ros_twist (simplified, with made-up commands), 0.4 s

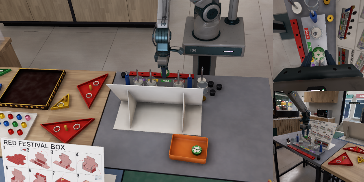R 459 -193 129, 0 1 -100, 100 -2 -1, 44. Base. Camera 1677 3 1202, -69 -20 -69, -19 98 -10

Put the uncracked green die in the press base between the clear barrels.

twist: {linear: {x: 0.000, y: -0.008, z: -0.117}, angular: {x: 0.01, y: 0.01, z: 0.07}}
gripper: {position: 0.034}
cmd_vel: {linear: {x: 0.000, y: 0.000}, angular: {z: 0.000}}
